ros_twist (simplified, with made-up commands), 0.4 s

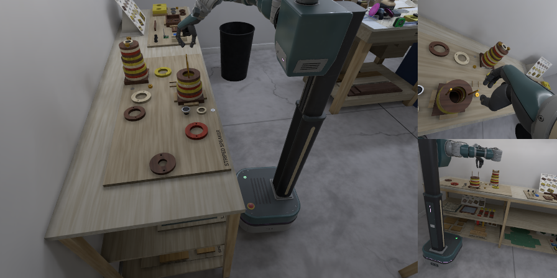R 457 -245 1138, -1 -1 -100, 93 -37 0, 26, tips 16 28 123, 23 69 125, 6 69 124, -10 40 65, -21 39 59. Base. Camera 416 816 1584, -3 -70 -71, -100 6 -1

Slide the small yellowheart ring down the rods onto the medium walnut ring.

twist: {linear: {x: 0.127, y: -0.217, z: -0.077}, angular: {x: 0.02, y: -0.01, z: 0.28}}
gripper: {position: 0.035}
thumb: {thumb_x: 0.000, thumb_y: -0.016, thumb_z: 0.003}
index: {index_x: 0.000, index_y: 0.008, index_z: 0.002}
middle: {middle_x: -0.001, middle_y: 0.007, middle_z: 0.002}
ring: {ring_x: -0.001, ring_y: 0.000, ring_z: 0.002}
little: {little_x: 0.000, little_y: 0.000, little_z: 0.000}
cmd_vel: {linear: {x: 0.000, y: 0.000}, angular: {z: 0.000}}
